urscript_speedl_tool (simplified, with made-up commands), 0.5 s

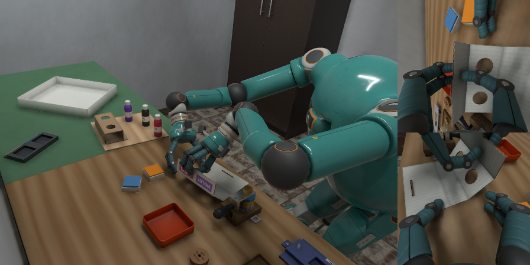R -1 608 813, 23 59 -77, -92 -12 -37, 78, tips 0 -48 145, 12 47 147, -12 47 147. L -2 567 727, -66 68 -33, 49 72 50, 4, tips 0 6 126, 12 -17 131, -12 -14 130. Base. Camera 630, 2 51 86, 100 -5 0

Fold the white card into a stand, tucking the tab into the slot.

right: speedl(in_tool([0.000, 0.000, 0.001, 0.00, 0.00, 0.00]), a=5)
right: rq_move(89)
right: set_thumb([0.000, -0.004, -0.001])
right: set_index([0.000, 0.000, 0.000])
right: set_middle([0.000, 0.000, 0.000])
left: speedl(in_tool([-0.005, 0.010, 0.020, 0.23, 0.00, 0.04]), a=5)
left: rq_move(255)
left: set_thumb([0.000, 0.002, 0.003])
left: set_index([0.000, 0.003, -0.001])
left: set_middle([0.000, 0.002, -0.002])
set_base([0.000, 0.000, 0.000])
